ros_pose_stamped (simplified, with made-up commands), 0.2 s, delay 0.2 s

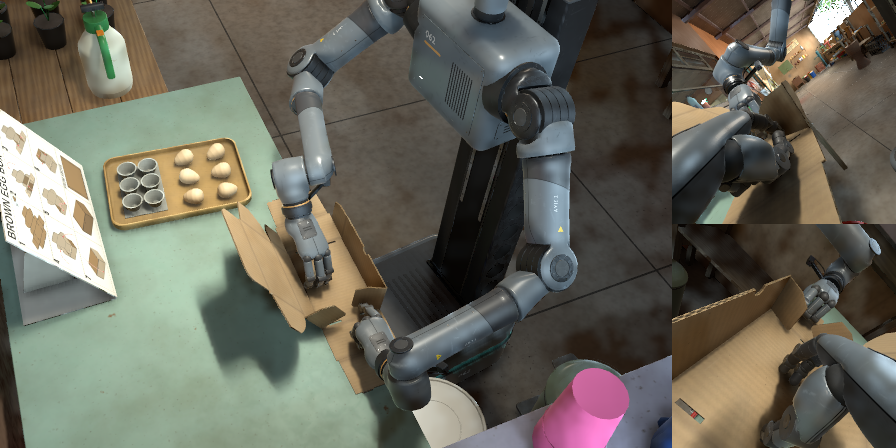R 486 88 800, 6 1 -100, 3 100 1, 60, tips 17 10 124, 27 89 125, 6 84 125, -16 84 121. L 464 289 776, -3 -47 -88, 7 88 -47, 0, tips 36 -77 95, 30 -111 120, 6 -40 65, -13 -38 60. Base. Camera 962 914 2080, -35 -54 -76, -87 49 4
right_pose: {position: {x: 0.4856, y: 0.0883, z: 0.7996}, orientation: {x: 0.014, y: 0.999, z: 0.004, w: 0.029}}
right_gripper: {position: 0.0601}
right_thumb: {thumb_x: 0.0166, thumb_y: 0.0096, thumb_z: 0.1238}
right_index: {index_x: 0.0274, index_y: 0.0889, index_z: 0.1251}
right_middle: {middle_x: 0.0056, middle_y: 0.0835, middle_z: 0.1246}
right_ring: {ring_x: -0.0159, ring_y: 0.0840, ring_z: 0.1214}
left_pose: {position: {x: 0.4644, y: 0.2886, z: 0.7761}, orientation: {x: -0.039, y: -0.969, z: 0.243, w: 0.005}}
left_gripper: {position: 0.0000}
left_thumb: {thumb_x: 0.0357, thumb_y: -0.0770, thumb_z: 0.0946}
left_index: {index_x: 0.0296, index_y: -0.1107, index_z: 0.1203}
left_middle: {middle_x: 0.0056, middle_y: -0.0403, middle_z: 0.0650}
left_ring: {ring_x: -0.0130, ring_y: -0.0376, ring_z: 0.0596}
base: {forward: 0.0000, left: 0.0000, turn_left: 0.000}

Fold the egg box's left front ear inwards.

right_pose: {position: {x: 0.4862, y: 0.0892, z: 0.7982}, orientation: {x: 0.015, y: 0.999, z: -0.001, w: 0.031}}
right_gripper: {position: 0.0577}
right_thumb: {thumb_x: 0.0164, thumb_y: 0.0097, thumb_z: 0.1239}
right_index: {index_x: 0.0265, index_y: 0.0835, index_z: 0.1250}
right_middle: {middle_x: 0.0056, middle_y: 0.0837, middle_z: 0.1246}
right_ring: {ring_x: -0.0160, ring_y: 0.0847, ring_z: 0.1213}
left_pose: {position: {x: 0.4644, y: 0.2893, z: 0.7757}, orientation: {x: -0.039, y: -0.969, z: 0.243, w: 0.004}}
left_thumb: {thumb_x: 0.0354, thumb_y: -0.0774, thumb_z: 0.0941}
left_index: {index_x: 0.0294, index_y: -0.1115, index_z: 0.1199}
left_middle: {middle_x: 0.0056, middle_y: -0.0402, middle_z: 0.0656}
left_ring: {ring_x: -0.0129, ring_y: -0.0377, ring_z: 0.0598}
base: {forward: 0.0001, left: 0.0000, turn_left: 0.000}
